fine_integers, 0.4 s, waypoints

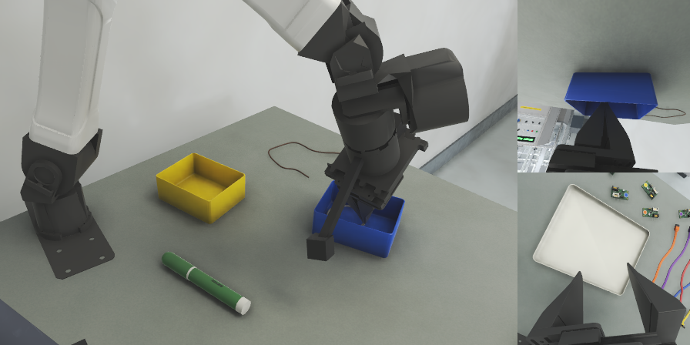R 333 -301 108, 44 9 -89, 69 -67 27, 75. L 382 73 26, 53 14 -84, -24 97 2, 0. Camera 3 -224 394, 48 68 -55, 83 -56 2
33252,-30055,10805,27033,12225,6861,7500,38227,7294,2577,-3011,25514,1114,0

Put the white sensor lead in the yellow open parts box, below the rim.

33251,-30052,10805,27033,12226,6861,7500,37901,6677,16201,-2970,24491,1032,0
